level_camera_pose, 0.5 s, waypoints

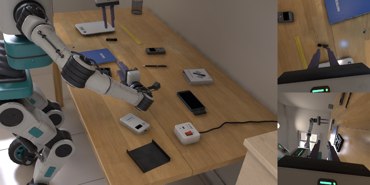R -34 683 1206, -38 0 92, 0 100 -1, 31. L -123 726 1782, 12 98 -13, -94 7 -33, 31. Base. Camera 817, 4 55 83, 100 -7 0
R492671551462500592500600499031 L469681696512598487406507467031 B500500500

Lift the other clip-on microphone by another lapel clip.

R489671547462500592500600500031 L469694697502599485401500484031
